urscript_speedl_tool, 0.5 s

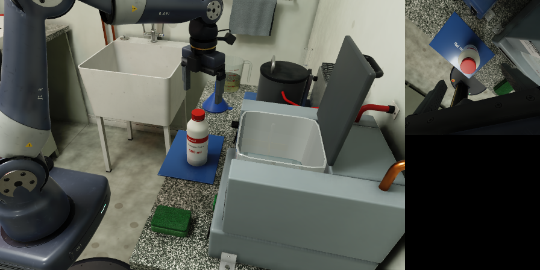R 11 379 705, 1 100 1, 76 0 -65, 105. Camera 646, 2 60 80, 100 -3 0

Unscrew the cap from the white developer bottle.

speedl(in_tool([-0.004, -0.022, 0.113, 0.00, -0.01, 0.01]), a=5)
rq_move(128)
